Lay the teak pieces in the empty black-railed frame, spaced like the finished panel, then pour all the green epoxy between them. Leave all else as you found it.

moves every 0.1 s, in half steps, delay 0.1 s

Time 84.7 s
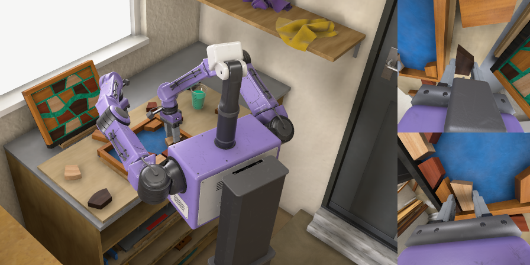C540 R491846649512598484439520577042e546739636 L436838669514597517422500563038e442767578

R499466504512498509500e522466489 L517480474500584500500
R505462504514484514500 L521492469500604500500
R515462506515466517500 L522498466501614498500
R529464507514442519500 L522500466501618498500
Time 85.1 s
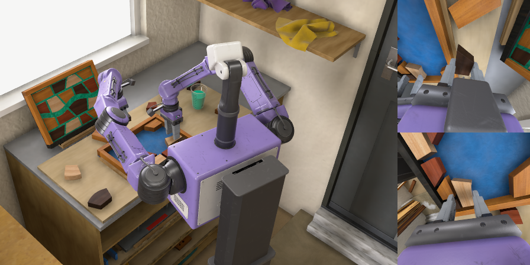C540 R491841649508599490436512576042e551733634 L438835665520597510458500591038e442769578

R543462506515418517500 L521500463500620500500
R554452504510400513500e595468516 L521498463500620500500
R561444503506390507500e606480525 L519498462500620500500
R563440504501386503500e614492532 L518500464498620499500
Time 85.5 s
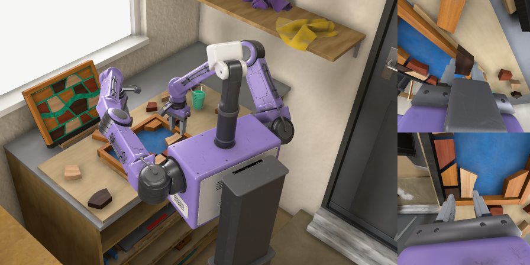C540 R498834650501600499409501541042e564727636 L442835659522597495522499597038e444771580

R563440504500386500500e610502531 L517500464498620499500
R562446505500388500500e607510528 L516500465500622500500
R559452504500394500500e598516524 L514500465500620500500
R549464502500410500500e581518519 L513498467500620500500e483494489
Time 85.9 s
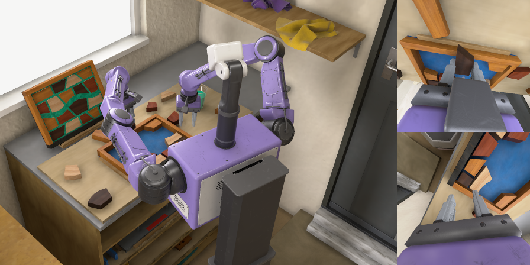C540 R508825651500600500402500480042e582727640 L444835654514597483578500563038e445771580

R538474502501430498500e559518515 L513498467500620500500e480494486
R523486501501458498500e535512510 L513500468500620500500e475494481
R513494501501478498500e516506504 L512500470500620500500e469494479
L511502472500616500500e468494477
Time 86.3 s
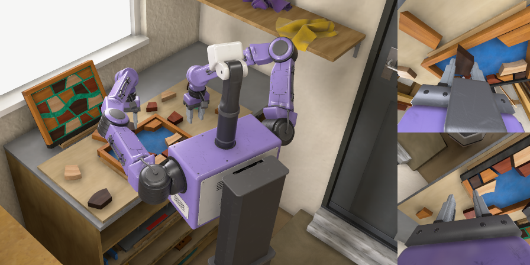C540 R514821651500600500416500445042e590730642 L446835648500597478600500501038e440769577

L512506475500610500500e468502477
L511516478499592502500e473510481
L509524484498572499500
L506522491498544499500
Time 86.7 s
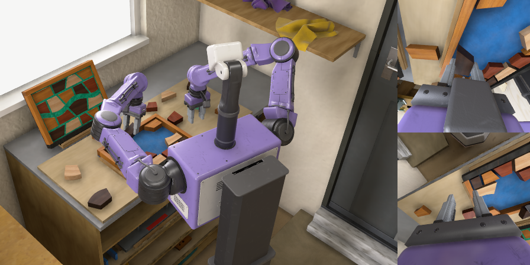C540 R514821651500600500417500444042e590730642 L448836644488597481584500445038e436770574

hold
hold
hold
hold
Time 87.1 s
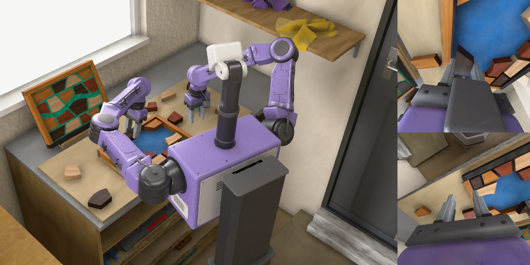C540 R514821651500600500417500444042e590730642 L449838644486597483575499434038e435771573

L499516497
L498532499
L496544499
L498544499502500501500
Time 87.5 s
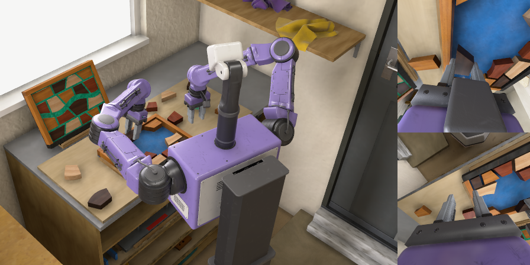C540 R514821651500600500417500444042e590730642 L448842644486597482575499434038e435773574

L500538500
L500530500
L500520500
L500512500
